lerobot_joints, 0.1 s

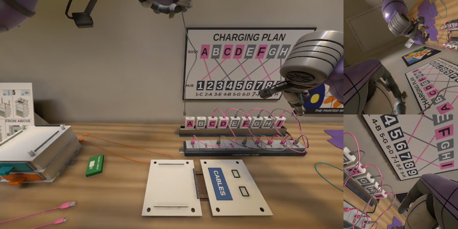R joints 142 63 -95 113 47 -104 43, 532 -388 251, -8 -60 -79, 96 -26 11, 14, tips 15 26 124, 15 67 125, 6 43 74, -10 40 66. L joints 147 41 -78 98 106 -35 -73, 581 -6 491, 91 -35 -23, 36 93 -2, 4, tips 17 -33 106, 18 -60 107, 7 -45 63, -10 -43 56. Torso joints 340. Base. Head 0 33. Camera 200 0 441, 84 0 -54, 0 -100 0
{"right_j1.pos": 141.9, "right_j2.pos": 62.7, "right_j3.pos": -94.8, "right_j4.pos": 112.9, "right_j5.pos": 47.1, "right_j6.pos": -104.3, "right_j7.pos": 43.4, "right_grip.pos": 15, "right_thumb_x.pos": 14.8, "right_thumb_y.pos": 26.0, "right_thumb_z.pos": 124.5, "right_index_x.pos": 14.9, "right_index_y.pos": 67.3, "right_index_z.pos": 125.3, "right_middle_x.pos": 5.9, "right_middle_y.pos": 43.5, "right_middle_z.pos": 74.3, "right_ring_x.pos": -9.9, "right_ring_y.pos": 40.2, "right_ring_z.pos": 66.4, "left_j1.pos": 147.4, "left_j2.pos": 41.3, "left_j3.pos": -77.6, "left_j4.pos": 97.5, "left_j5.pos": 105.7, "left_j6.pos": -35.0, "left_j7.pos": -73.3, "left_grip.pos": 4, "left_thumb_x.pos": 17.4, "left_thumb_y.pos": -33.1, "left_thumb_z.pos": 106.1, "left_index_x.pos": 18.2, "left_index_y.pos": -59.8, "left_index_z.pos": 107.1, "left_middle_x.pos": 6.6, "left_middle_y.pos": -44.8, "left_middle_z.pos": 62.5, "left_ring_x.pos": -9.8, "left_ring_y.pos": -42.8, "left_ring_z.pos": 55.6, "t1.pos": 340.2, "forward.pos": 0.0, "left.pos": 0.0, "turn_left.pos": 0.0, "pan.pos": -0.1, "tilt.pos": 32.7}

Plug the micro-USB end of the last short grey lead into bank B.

{"right_j1.pos": 141.9, "right_j2.pos": 62.8, "right_j3.pos": -94.8, "right_j4.pos": 112.9, "right_j5.pos": 47.1, "right_j6.pos": -104.3, "right_j7.pos": 43.3, "right_grip.pos": 15, "right_thumb_x.pos": 14.9, "right_thumb_y.pos": 25.9, "right_thumb_z.pos": 124.5, "right_index_x.pos": 14.5, "right_index_y.pos": 67.7, "right_index_z.pos": 125.2, "right_middle_x.pos": 5.8, "right_middle_y.pos": 44.1, "right_middle_z.pos": 74.9, "right_ring_x.pos": -9.9, "right_ring_y.pos": 40.1, "right_ring_z.pos": 66.8, "left_j1.pos": 143.0, "left_j2.pos": 35.3, "left_j3.pos": -71.1, "left_j4.pos": 95.1, "left_j5.pos": 112.0, "left_j6.pos": -33.0, "left_j7.pos": -85.2, "left_grip.pos": 0, "left_thumb_x.pos": 17.4, "left_thumb_y.pos": -37.1, "left_thumb_z.pos": 104.1, "left_index_x.pos": 19.2, "left_index_y.pos": -54.8, "left_index_z.pos": 105.1, "left_middle_x.pos": 6.6, "left_middle_y.pos": -44.7, "left_middle_z.pos": 63.2, "left_ring_x.pos": -9.8, "left_ring_y.pos": -42.4, "left_ring_z.pos": 55.9, "t1.pos": 340.2, "forward.pos": 0.0, "left.pos": 0.1, "turn_left.pos": 0.0, "pan.pos": -0.1, "tilt.pos": 32.7}
